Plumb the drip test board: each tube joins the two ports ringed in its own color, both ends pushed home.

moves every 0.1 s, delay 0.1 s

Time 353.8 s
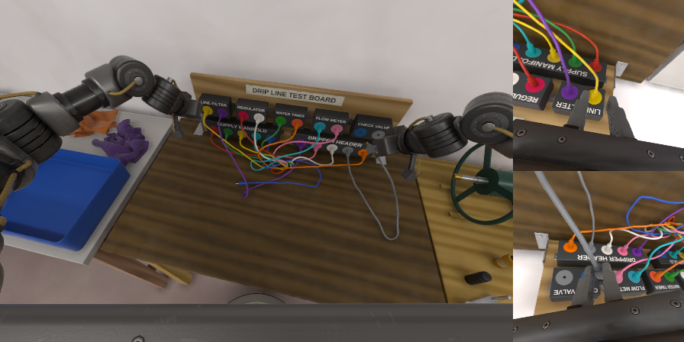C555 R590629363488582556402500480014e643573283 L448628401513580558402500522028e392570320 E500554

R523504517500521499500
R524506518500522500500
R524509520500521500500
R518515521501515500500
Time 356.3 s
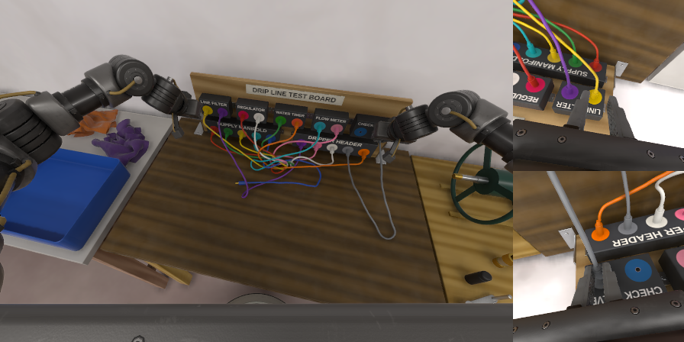C555 R607640384513582555402501522014e633577295 L448628401513580558402500522028e393570320 E500554

R503500514503500500500
R503501516
R503501516
hold
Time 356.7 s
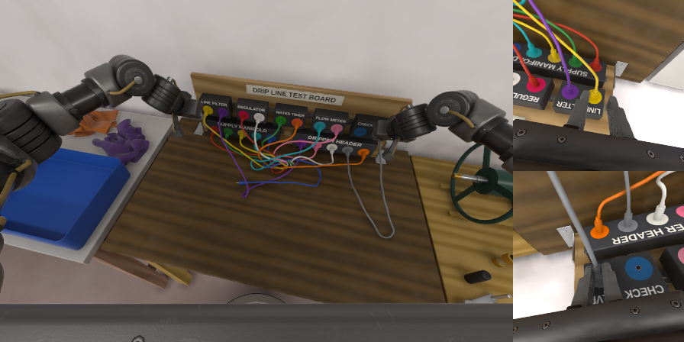C554 R608640387513582556402501522014e633578296 L448627402513580558402500522028e393570321 E500554

hold
hold
R501500505
R500500499
R499500498
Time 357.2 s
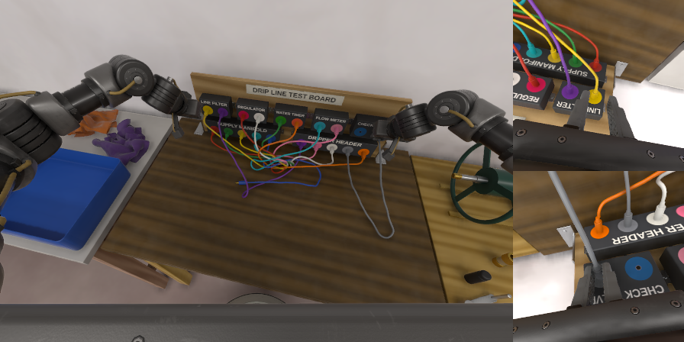C554 R607640386513582556402501522014e633578296 L448628401513580558402500522028e393570321 E500554

hold
hold
R498499499501500500514
hold
